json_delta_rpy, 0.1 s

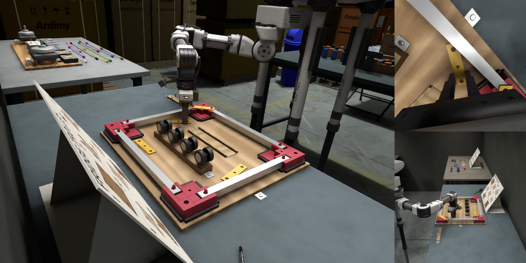R 672 190 13, 0 0 -100, -30 -95 0, 23. Base. Camera 969 1047 420, -34 -83 -45, -93 36 5

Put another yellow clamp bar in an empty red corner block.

{"arm": {"position": {"x": -1.2, "y": 3.7, "z": -0.2}, "grip": 0.00}}
